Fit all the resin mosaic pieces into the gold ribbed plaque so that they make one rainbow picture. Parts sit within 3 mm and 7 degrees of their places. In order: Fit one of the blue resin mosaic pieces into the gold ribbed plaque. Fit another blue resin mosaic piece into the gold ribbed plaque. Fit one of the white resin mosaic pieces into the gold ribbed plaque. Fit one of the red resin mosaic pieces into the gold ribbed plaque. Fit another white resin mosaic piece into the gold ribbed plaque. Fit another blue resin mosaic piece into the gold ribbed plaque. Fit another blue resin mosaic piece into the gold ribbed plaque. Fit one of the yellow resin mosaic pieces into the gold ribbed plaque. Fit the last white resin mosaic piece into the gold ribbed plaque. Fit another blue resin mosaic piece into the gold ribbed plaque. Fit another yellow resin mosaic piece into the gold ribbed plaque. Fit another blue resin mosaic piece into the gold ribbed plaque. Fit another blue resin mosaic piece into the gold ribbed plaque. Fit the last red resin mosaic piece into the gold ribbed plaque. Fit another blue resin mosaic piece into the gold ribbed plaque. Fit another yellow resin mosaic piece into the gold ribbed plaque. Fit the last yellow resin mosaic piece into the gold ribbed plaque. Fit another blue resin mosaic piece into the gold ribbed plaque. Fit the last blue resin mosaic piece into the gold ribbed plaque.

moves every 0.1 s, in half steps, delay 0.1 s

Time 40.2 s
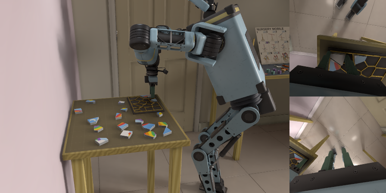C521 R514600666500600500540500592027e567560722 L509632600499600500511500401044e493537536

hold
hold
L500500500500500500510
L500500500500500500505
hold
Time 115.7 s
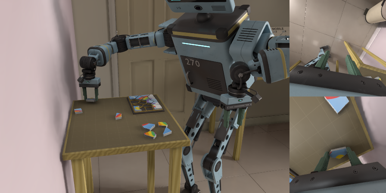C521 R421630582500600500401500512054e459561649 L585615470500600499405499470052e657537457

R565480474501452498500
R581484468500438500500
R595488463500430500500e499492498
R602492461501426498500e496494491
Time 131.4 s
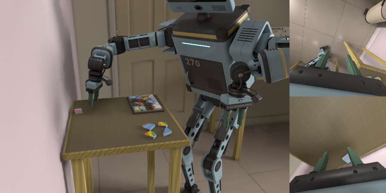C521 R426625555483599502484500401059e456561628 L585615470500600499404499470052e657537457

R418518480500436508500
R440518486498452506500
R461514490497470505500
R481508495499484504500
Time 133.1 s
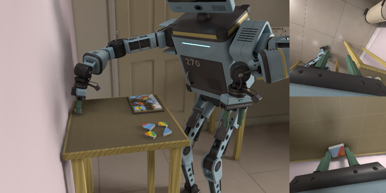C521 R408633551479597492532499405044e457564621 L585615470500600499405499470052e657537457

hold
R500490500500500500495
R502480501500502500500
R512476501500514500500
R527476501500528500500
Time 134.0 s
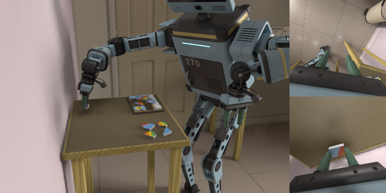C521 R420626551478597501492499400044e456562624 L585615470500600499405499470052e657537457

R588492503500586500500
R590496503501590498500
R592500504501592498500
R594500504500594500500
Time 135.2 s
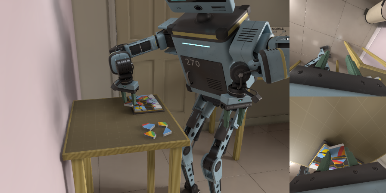C521 R481625554512597519416500555044e459573620 L585615470500600499404499470052e657537457

R590506503500590500500
R578510502500580500500
R565510503501568498500
R547510502501548498500e506512510
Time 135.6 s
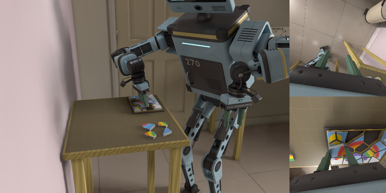C521 R499626555520598508465499593044e461579623 L585615470500600499404499470052e657537457

R529508501500530500500
R515504500500516500500
hold
hold
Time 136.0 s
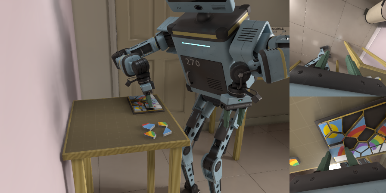C521 R505628555522597504484499599044e462581624 L585615470500600499405499470052e657536457

R498508499
R498514499500498500500
R498516499
R498514499
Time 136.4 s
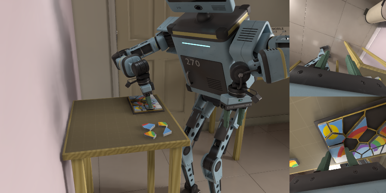C521 R505630555522597504483499599044e462582624 L585615470500600499404499470052e657536457

R500510500
R500508500
hold
hold
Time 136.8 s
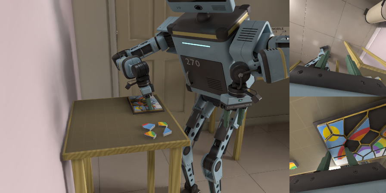C521 R504632555522597504483499599044e463583625 L585615470500600499404499470052e657536457

hold
R500500500500500500510
R500500500500500500505
hold
hold
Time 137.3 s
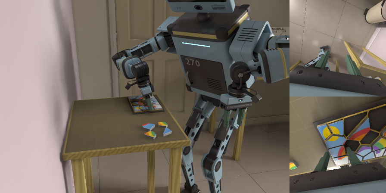C521 R504632555522597504483499599049e463583625 L585615470500600499404499470052e657536457

R500496500
R502488501
R500480494500498500500
R499478479499496502500
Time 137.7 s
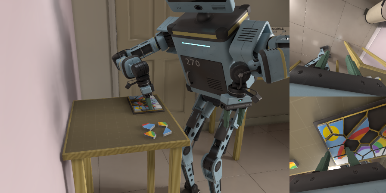C521 R505631555522597504483499599049e463583625 L585615470500600499404499470052e657536457

R499480458499492504500
R500482438498488506500
R499486417498486508514
R499490402497482510500
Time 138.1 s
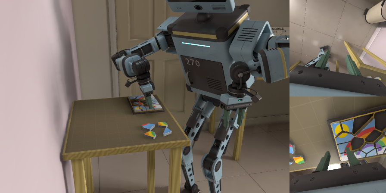C521 R504626547519598505477500597049e463581615 L585615470500600499405499470052e657536457

R499494394495480509500
R500498390495480509500
R498500390495480509500
R498500390495478511500
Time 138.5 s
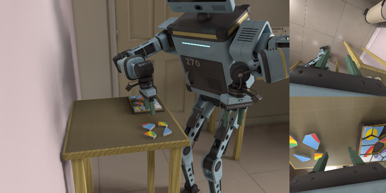C521 R505625521511599505462500593063e471578588 L585615470500600499404499470052e657536457

R498504390493478511500
R498510390493480511500
R498514400494482509500
R499516417494484507500
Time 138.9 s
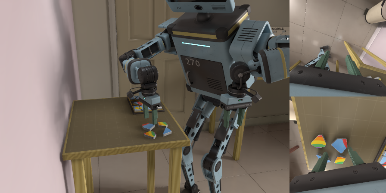C521 R504625501504600503450499586063e480574573 L585615470500600499404499470052e657536457

R498518437495488505500
R498514460497492505500
R497510479497496503500
R498504491
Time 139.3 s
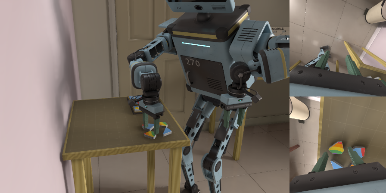C521 R504629486500600501441499581063e491571562 L585615470500600499404499470052e657536457

hold
hold
R500508500
R502516501
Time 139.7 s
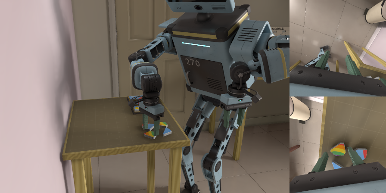C521 R504629485500600500441500581063e491571562 L585615470500600499404499470052e657536457

R502518501
R500514500
R500510500
hold
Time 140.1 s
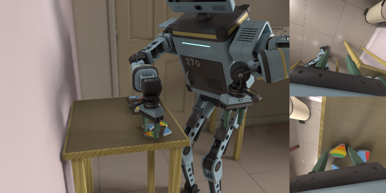C521 R504632485500600500441500581063e492573562 L585615470500600499404499470052e657536457

hold
R500500500500500500483
hold
hold
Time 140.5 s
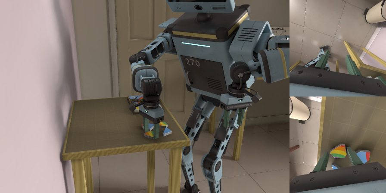C521 R504633485500600500441500581051e492573562 L585615470500600499405499470052e657536457

hold
R500498500
R500490500500500500495
R499480502
R498476514500496500500
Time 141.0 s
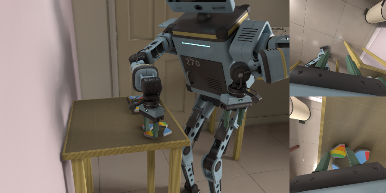C521 R504631485500600500441500581050e492573562 L585615470500600499404499470052e657536457

R499476529500492500500
R497478549500488500500
R498480570500484500500
R497486588501478498500
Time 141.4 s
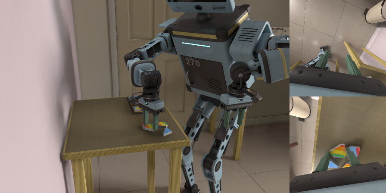C521 R504626493499600500436500577050e485572567 L585615470500600499404499470052e657536457

R497490603501474498500
R498494607502472499500
R498498609502472501500
R498500609502472501500
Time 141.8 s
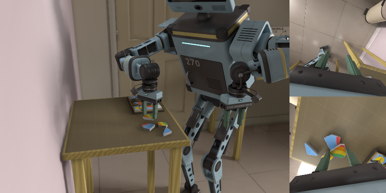C521 R503624515500600499422500563050e472573584 L585615470500600499404499470052e657537457

R498500607502472499500
R498500607502472499500
R498502609502472499500
R498504609502472501500
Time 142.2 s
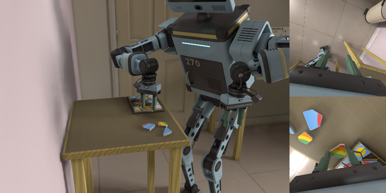C521 R502624542500600500410500543050e462574608 L585615470500600499404499470052e657537457

R499506605500472500500
R499510591501476498500e488490584
R499512574502482499500e492490568
R499510549502488501500
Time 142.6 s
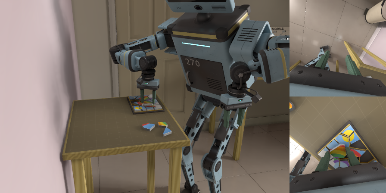C521 R502626560500600500404500528050e459573623 L585615470500600499405499470052e657537457

R501508529502492501500
R500504515
R499502504500498500500
hold
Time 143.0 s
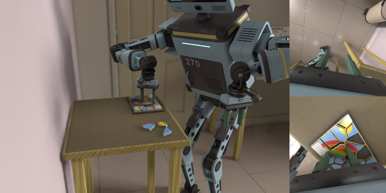C521 R502627566500600501403500523050e459572629 L585615470500600499405499470052e657537457

hold
R500504500
R500510500
R498512501
